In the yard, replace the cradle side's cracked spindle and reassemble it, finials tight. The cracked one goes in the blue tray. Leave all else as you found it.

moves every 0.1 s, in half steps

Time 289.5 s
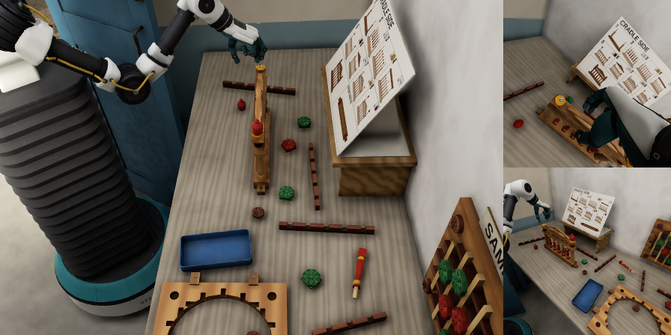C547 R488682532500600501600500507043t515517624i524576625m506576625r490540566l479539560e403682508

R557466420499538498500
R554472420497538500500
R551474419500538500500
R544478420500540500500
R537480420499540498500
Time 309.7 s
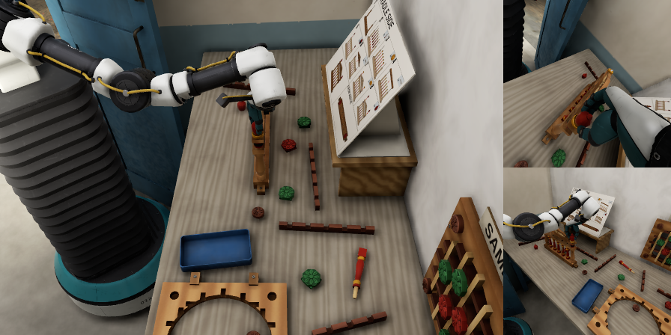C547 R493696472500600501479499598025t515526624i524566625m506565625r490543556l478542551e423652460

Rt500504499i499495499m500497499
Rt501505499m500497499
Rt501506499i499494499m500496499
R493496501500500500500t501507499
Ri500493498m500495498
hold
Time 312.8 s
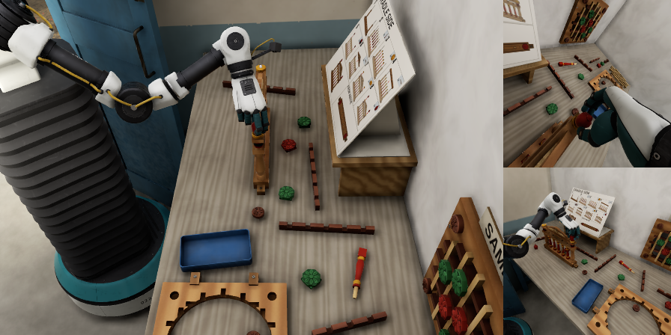C547 R493696472500600500529500404029t515523624i524568625m506567624r490543556l478542551e412677480

hold
R498496501500496500500t500501500i499498500m500499501r500497507l501497507
R498498501500492500500t500501500i499497500m500497501r500497510l501497509
R498498501500480500500
R497496500500462500500i500497500m500496500
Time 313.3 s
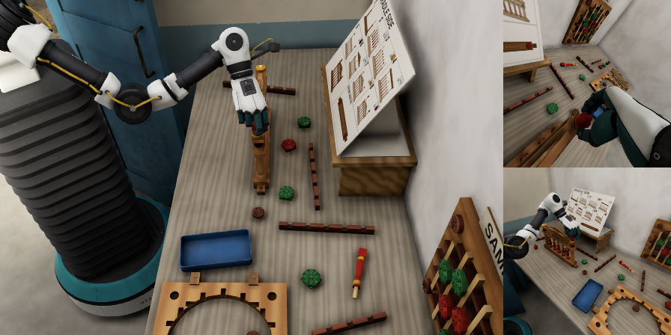C547 R494696472500600500535500406028t515523624i523566625m506565625r490540564l479539559e411678479

R497496500500430500500i500497500m500501500
R497496500500402500500i500497500m500501500
R496496501500386500500t500505499i500501500m500499500l500500499
R496494501502382499500t500510498i500499499m500496499r500500498l500500498
R495496504502384499500t500514497i499496499m500494498r500500497l501500497
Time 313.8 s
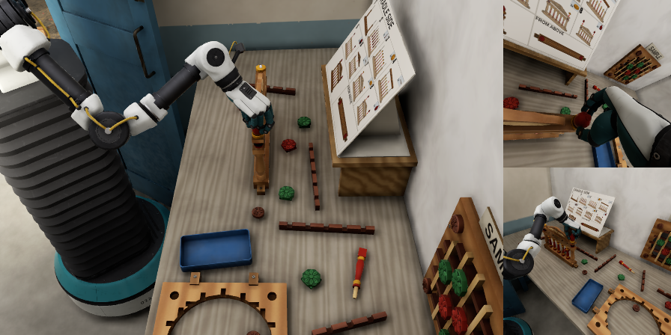C547 R493696471500600499593500463026t516524624i524566625m506564625r490540565l479539559e401676450

R497494505503386500500i499494498
R495494507503400500500t499510498i499492498m500495498r500500497l501501497
R497494505503414500500r500500497
R497496505503420500500i499490498l500500498
R495496504503424500500r500500497l500500498
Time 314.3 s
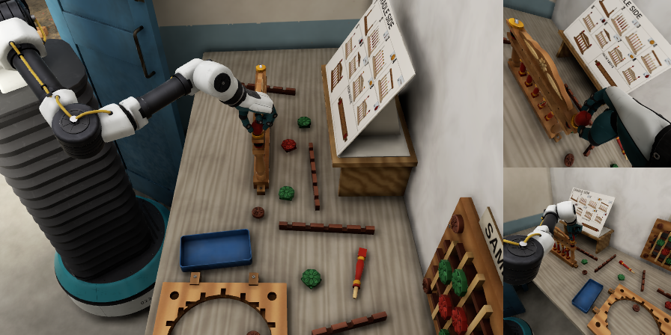C547 R494696471500600499588501547024t514527624i524567625m506564625r490540561l479540555e399651426

R494496502501426502500
R494496502501428502500t503508499r500501497l500501498
R494496502501424502500
R493496501501418502500
R491496502501414502500t502508498r500501498l500501498
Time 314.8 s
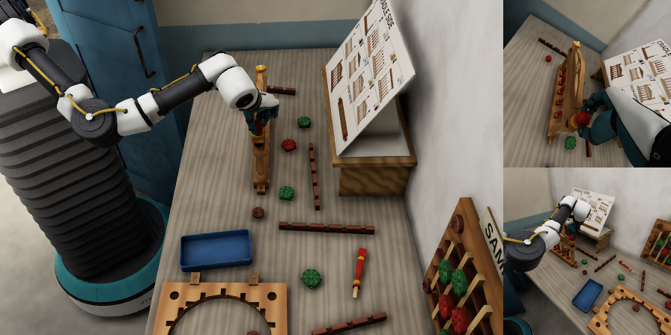C547 R494696472500600500541500591024t515527624i524567626m506564625r490541557l478540553e408656437

R491498502500422500500
R490498500498430501500
R490496497498436501500r499502499
R489496499500446503500
R487496500500470503500
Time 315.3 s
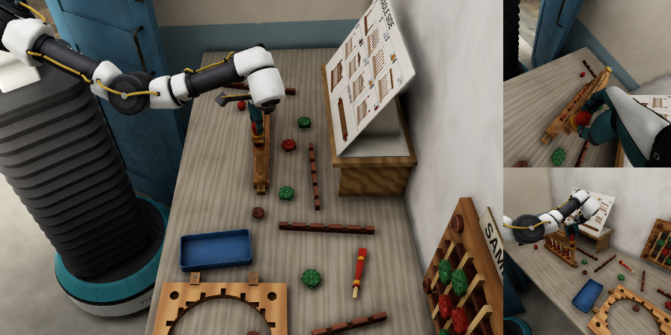C547 R494696472501600501482499598024t515526624i524567626m506564625r490543556l478541551e423652460

R489496499
R488496497498498501500
hold
R490496497
hold
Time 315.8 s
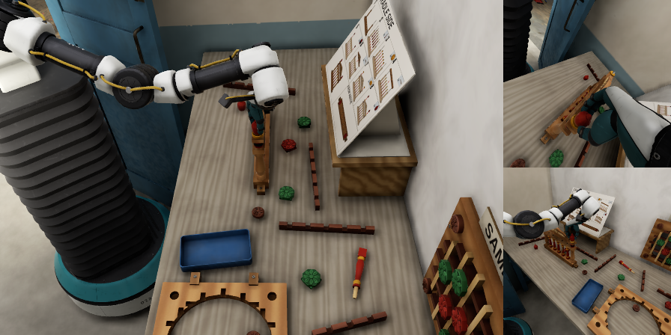C547 R494696473501600501477499597024t514526624i524566626m506564625r490543556l478541551e424651462

hold
R493496501500500500500
Rt504509498
hold
hold
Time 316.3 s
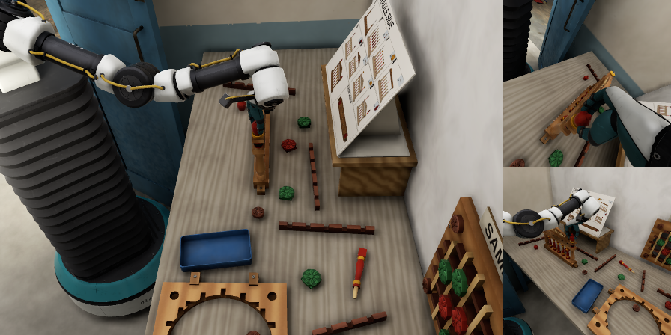C547 R494696473501600501477499597024t515526624i524566626m506564625r490543556l478541551e425650463

R490496497498520501500t503508498
R491496495497542502500t501504499i499496499m500498499
R489496493498562501500t499500500i500501500m500501500
R492496493500576500500t500497500i500503500m500503500
R492496496500582500500i500503500
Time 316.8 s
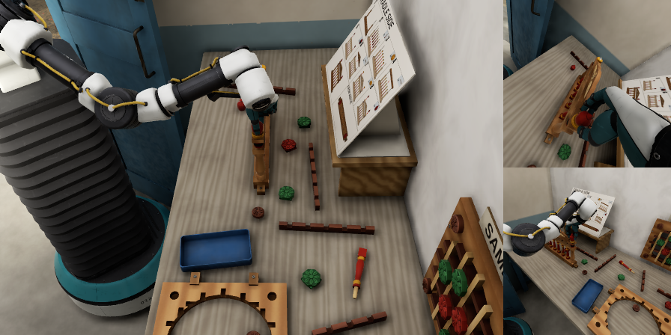C547 R494696472500600499515501599028t515525624i524569626m506567626r490543556l478541551e414657446

R494498499500584500500
R497498502502580499500t501500500
R498496501502578499500t500501500
R498496501503576500500i500499500m500496499
R498496504502576499500
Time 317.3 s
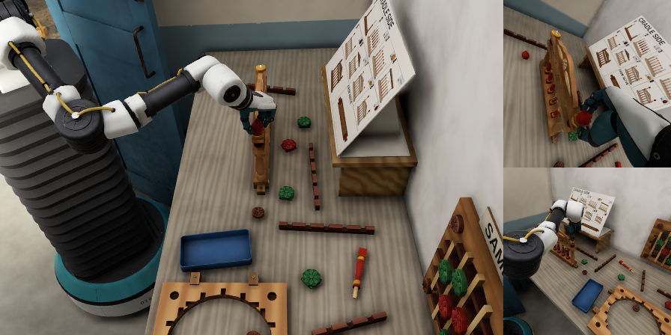C547 R493696471500600499576501565031t515524624i524571626m506569625r490543556l478541551e401651427

R498496504502578499500m500496499
R498496504502586499500
R498498501500592500500
R500498500499602498500m500497499
R500496500499612498500
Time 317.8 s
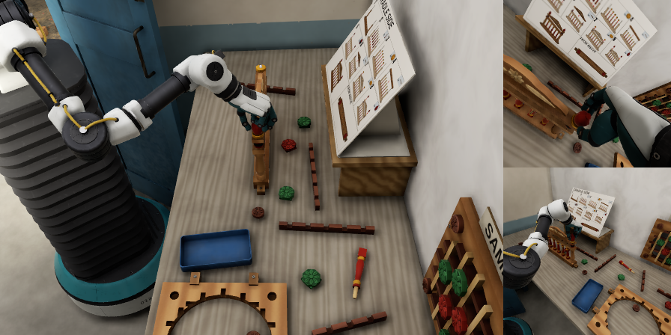C547 R493696471500600500600500493029t515524624i524570626m506566625r490543556l478541551e399667436

R500496503500618500500i500501500m500502500r500499501l500500501
R498498504498618501500m500504501
R498498507497616502500t501501500
R498498507498616501500
R498498504498584501500m500501500
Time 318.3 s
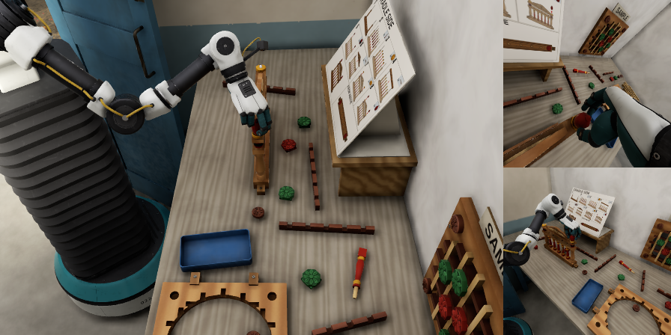C547 R493696471500600501554501416032t514522624i524571626m506568625r490542557l478541552e409679475

R497498502497540502500
Rt501502500
hold
Rt501502500
Rt500501500i499493499m500495500r500498510l501498508
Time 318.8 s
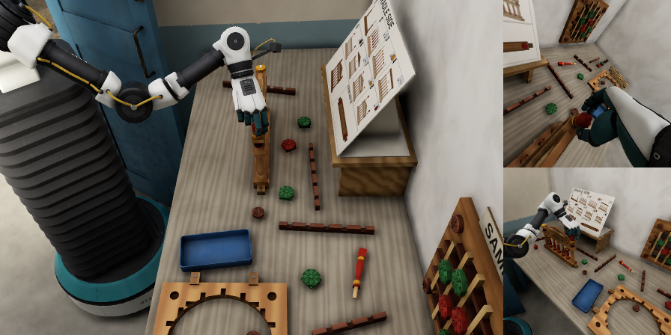C547 R493696472500600500529500404032t516523625i524571626m506569625r490542557l478541552e412677480

R498496501500498500500
R498496501500490500500t499500500i499493500m500495500r500499508
R497496500500476500500i500495500
R497496500502456499500t500505499i500499499m500499499
R497496500502424499500t500510498i500498499m500497499r500500498l501500498
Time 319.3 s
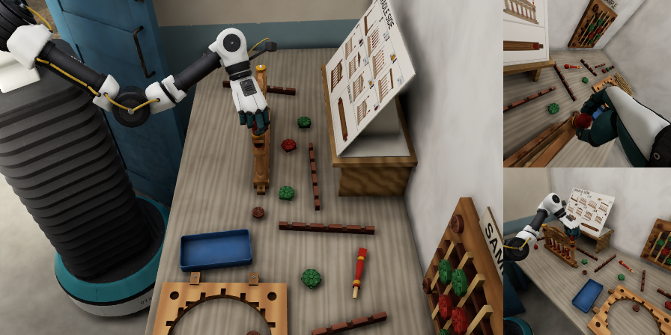C547 R494696472500600500545500411027t516522625i524564626m506564625r490540566l478539560e410679476

R497496500500398500500t501514497i499497498m500496498r500500497
R496494498499386498500t500513497l501500497
R496494498500384500500i499495499m500496499r500500497l501500497
R496494501500382500500t498512497r500500497
R496494501501386502500t496511498l500500498
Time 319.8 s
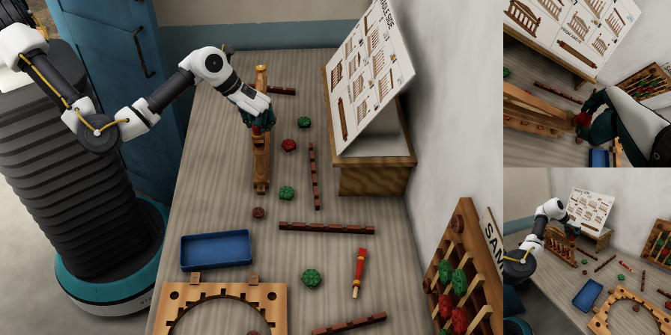C547 R494696472500600499599500487025t518525624i524565625m507564625r490540562l479539556e399670440

R494496502503402500500m499495498r500500497l500500498
R496496501503416500500
R496496501501424502500t498509498i499492498m500493497r500501497l500501498
R496496498501426502500
R498498497501428502500
